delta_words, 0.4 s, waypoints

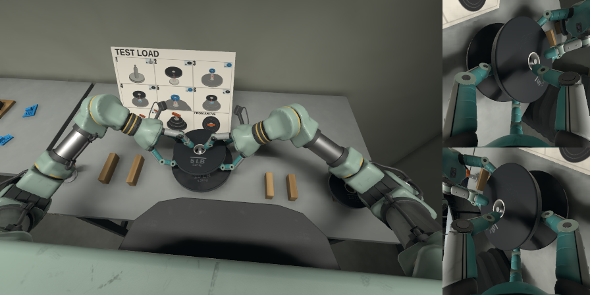R -13 520 329, -75 66 6, 66 75 -5, 62, tips 0 -39 146, 34 19 146, -34 19 146. L -122 520 339, 74 67 -6, 66 -75 -6, 62, tips 0 39 147, 34 -20 147, -34 -20 146. Base. Head 5 56. Camera 626, 0 83 55, 100 0 0

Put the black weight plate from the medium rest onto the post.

R down 34 near 1 tipaway 0 close 14t500500501i499494499m501492499 L down 34 near 1 tipaway 0 close 15t500500500i498508500m501505499 B500500500 E500500
